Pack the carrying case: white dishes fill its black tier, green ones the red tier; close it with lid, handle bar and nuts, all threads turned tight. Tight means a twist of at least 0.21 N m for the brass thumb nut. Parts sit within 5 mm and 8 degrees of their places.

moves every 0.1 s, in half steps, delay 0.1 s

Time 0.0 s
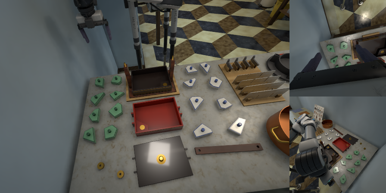C555 R431594406500600500599500511110e519546393

hold
R500502500
Re500494498
Re502488496
Re502484496
Re501482494
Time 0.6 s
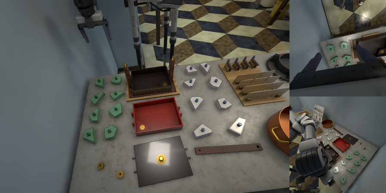C555 R431594406500600500599500511110e519545392

Re501480494
R500500500e501480494
R500500500e500484496
Re500488498
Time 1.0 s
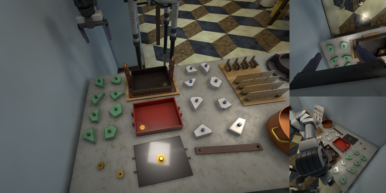C555 R431595406500600500599499511110e519541391

R500498500
hold
hold
R500500500
hold
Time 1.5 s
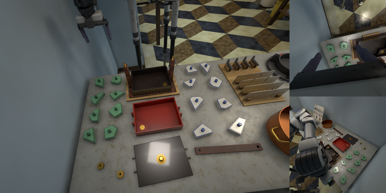C555 R431594406500600500599500511110e519539391

hold
R517500494
R543500485
R574500476500490500500
R595500467500476500500
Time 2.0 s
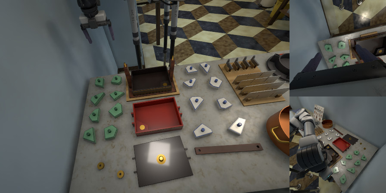C555 R437595404500600500599500512110e524540391

R608500462500450500500
R614500461500424500496
R611500464500408500500
R603500467502404500485
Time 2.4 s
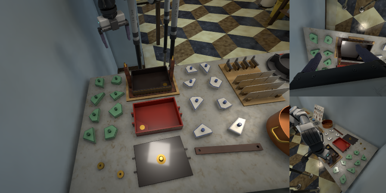C555 R460595396500600500585500553110e547540399

R593500468502402498500e581498556
R587500468500402498474e570510551
R583500471500402500500e560502554
R582500473500402500488
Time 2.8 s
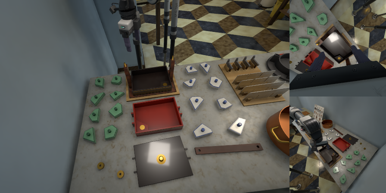C555 R477595390500600500537500593085e565539412

R578500473500402500500e545486557
R576500474500402500491e543510548
R576500474500402500500e537508546
R574500474500402500489e532490551
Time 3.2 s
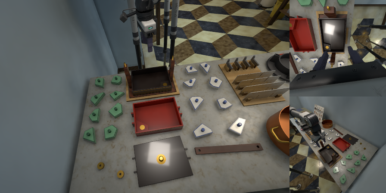C555 R496595384499600500458499591064e576539424

R574500476500402500500e529502545
R572498476500402500490e526512537
R574500474500402500500e522502540
R576500474500402498490
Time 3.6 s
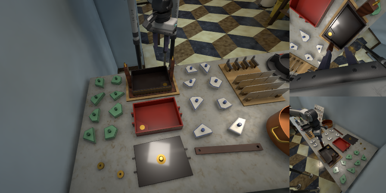C555 R512594379499600500408499539042e583540433

R576500474500402498500e516498534
R576498474500402500489e517512528
R578500473500402500500e513504527
R580500473500402500500e507486529
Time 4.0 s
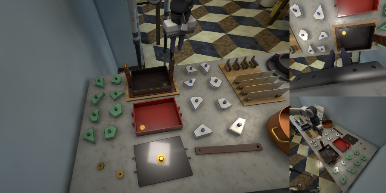C555 R529594373500600500405500468021e587539441

R583500471500402500500e505482530
R587500470500404500500e510508519
R593500468500404500500e511518513
R601500465500402500500e505506510
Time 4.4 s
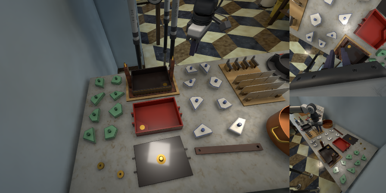C555 R547595367499600500450500414021e589538447

R608502462500408500500
R610502462500418498500
R601504465500444498500
R583506471500476498500
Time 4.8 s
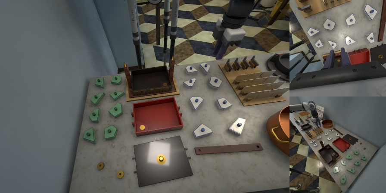C555 R570595360500600500512500401021e589539448

R564510477
R548514483
R529512489
hold
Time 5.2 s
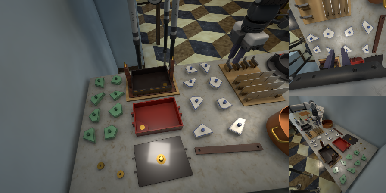C555 R582597356500600501517501401021e589541445

R500500498498500500500
hold
R500500500500500500500
hold
hold
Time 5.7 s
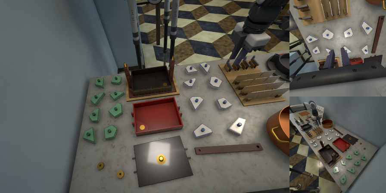C555 R583598355500600500517500401021e590542445

R488498479
R473498457500502500500
R461500434500512498500
R455502420500524496503
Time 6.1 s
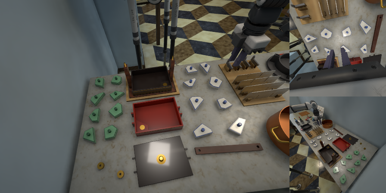C555 R581597351500600500516500401021e588542440

R448500407500538496500
R445502399499548494508
R442506398499558492500
R442514398497564492506
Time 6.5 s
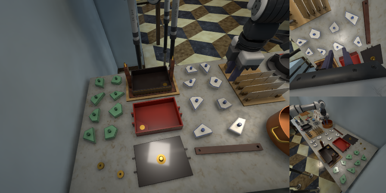C555 R570597332503600500491500400029e577545421

R445530401495566492500
R450550407495568492503
R459574422493566493500
R469592439493560493500
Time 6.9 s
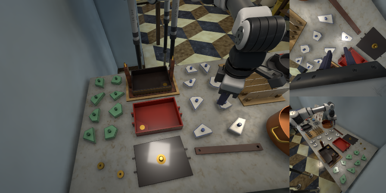C555 R560602313506600497451500413038e560551403

R482600462493552495500
R489600477494542497500
R499588490496528498500
R500572496498516498500
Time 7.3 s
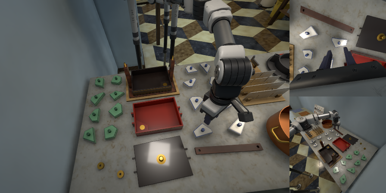C555 R554624302508599490418500443038e554562398

R500556500498508500500
R500544500
R502524500
R500508500
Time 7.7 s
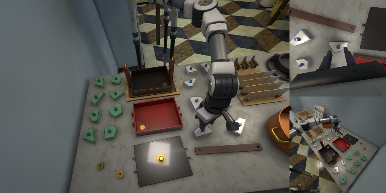C555 R553637301507599488414500449038e555569398

hold
hold
hold
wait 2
R502522498
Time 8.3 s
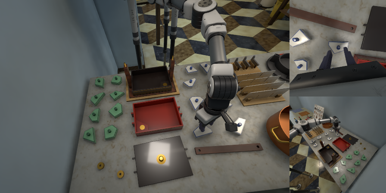C555 R553638301507599488414500449038e555569398

R502542496
R500548498
R500538498500500498500
R500528500
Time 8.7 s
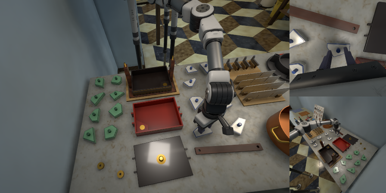C555 R554645301507599488414500449038e553573397

R500520500
hold
R500502500
R500500500500500500462
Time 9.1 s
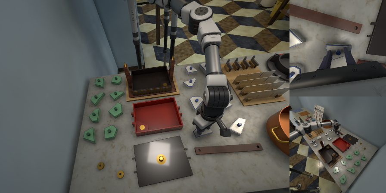C555 R554649301508599488414500449038e552575397

hold
hold
hold
hold
hold
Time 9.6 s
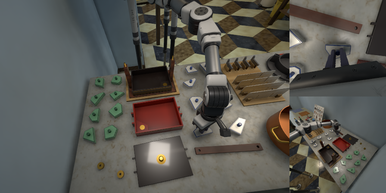C555 R554649301508599488414500449014e552575397

hold
hold
R500472500
R498442500500502500500
R492410505500516500500
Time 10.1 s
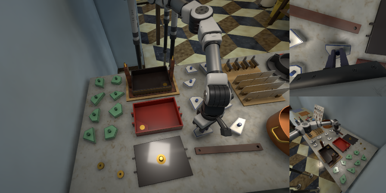C555 R554645301508599488414501449014e553574397

R481396510500534500500
R458394523500558500500
R434408537500578500500
R413438548500592500500
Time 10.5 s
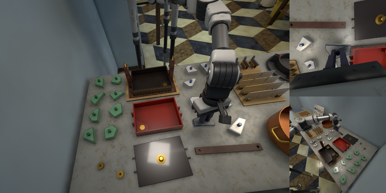C555 R549627303505599486404501471014e559563400

R403468555502598500500
R404488559502600500500
R408498560502600502500
R417502565502600502500
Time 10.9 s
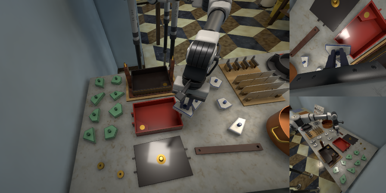C555 R528617316494599487412501548014e565558406

R425502571500600500500
R434502578500600500500
R443500585502600500500
R454500592502600500500
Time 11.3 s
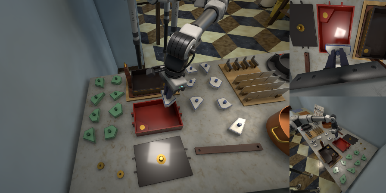C555 R513618331488599494467501594014e569559409

R462502597502600502500
R473502602502600502500e527518525
R482502609502600500500e529518529
R495502617502598498500
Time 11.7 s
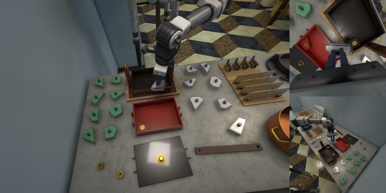C555 R506618349487599503530501595014e574561414

R506504624502596500500
R512512625502586500500
R513522617502572500500
R512536593502548500500
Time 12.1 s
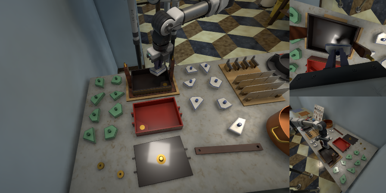C555 R507619378493599511587500549014e582564423

R509546565502522500500
R504550538502506500500
R500544518
R499526506
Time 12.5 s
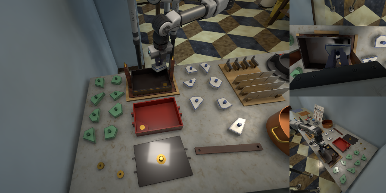C555 R508628390496599513594500535014e587568430

R500510502
hold
hold
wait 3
R501500506
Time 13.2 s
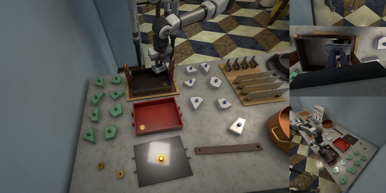C555 R508631390496599513594500535014e587570431

R503502512500498500500
R503506512
R501512506
R500518502
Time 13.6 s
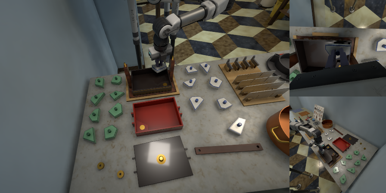C555 R509632392495599513593500536014e588570432

R500520500
R500514500
hold
hold
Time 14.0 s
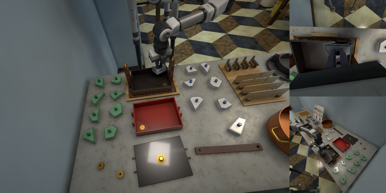C555 R509635392495599513593500536014e588572432

hold
R502512500
R502524502
R502532502
R502532500
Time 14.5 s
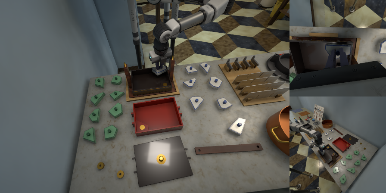C555 R509638392495599513593500536014e588573432

R500528500
R500522500
R500512500
R500504500
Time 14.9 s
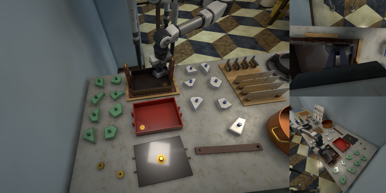C555 R509644393496599513593500536014e588576432

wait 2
R500502502500500500510
R500502502500500500507
hold
R500502500
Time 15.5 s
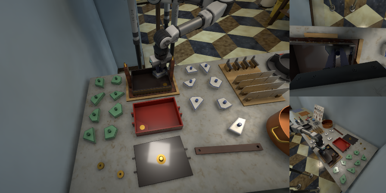C555 R509644393496599513593499536022e588576433

hold
hold
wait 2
R500474500
R500446502500498500500e504478504
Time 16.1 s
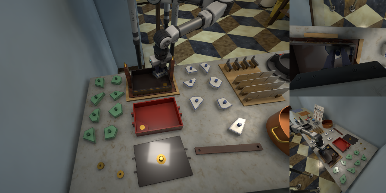C555 R509645393496599513593499536021e588576433

R509422511500486500500e512468519
R526414517500468500503e525462544
R563428521500452500500
R599450521500438502509
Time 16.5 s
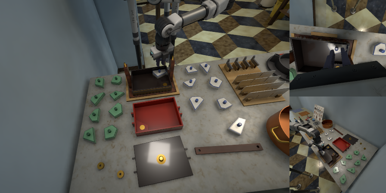C555 R511630394494599512589500546021e590570437

R619472517502426502500
R622488515502420500505
R624498513502418500500
R624500511500418500503
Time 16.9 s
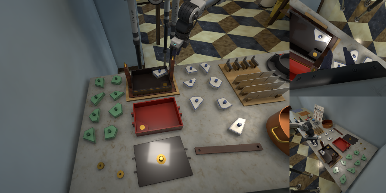C555 R534622398488599508554500584035e598566464

R626504510500420500500
R624508511500426498500
R618518509500434498500
R608530508500446500500
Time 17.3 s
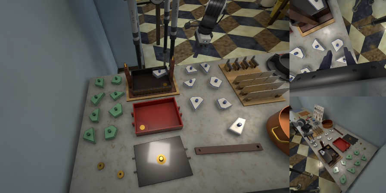C555 R561623401486599500499500600038e598566486

R585542509500464500500
R559550506500480498500
R532550502500490498500e497532510
R516542500
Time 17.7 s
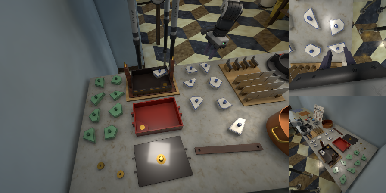C555 R579632403486599496470500595038e597570495

R506526499
hold
hold
hold
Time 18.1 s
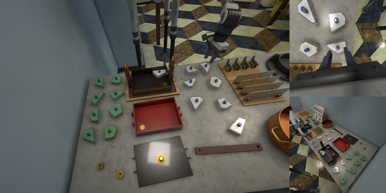C555 R582638403487599496468500595038e597574495

hold
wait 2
R498520500
R498542500
R498548500
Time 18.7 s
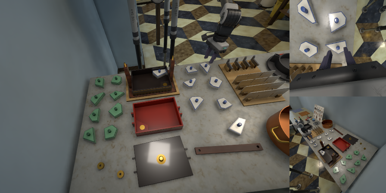C555 R581639403487599496468500595038e597574495

R500538500
R500528500
R500518500
R498510500
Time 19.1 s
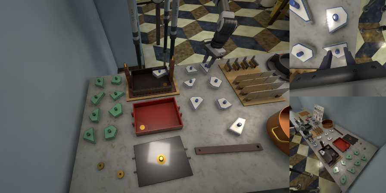C555 R581647403487599496468500595038e597578495

hold
R500500500
R500500500500500500462
hold
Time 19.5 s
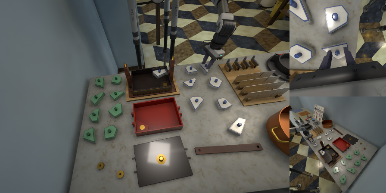C555 R581649403487599496468500595038e596579495

R500500500
hold
hold
hold
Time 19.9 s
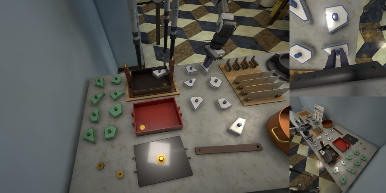C555 R581649403487599496468500595014e596579495

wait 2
R500472500
R496444500
R480420504500502500500
R457412509
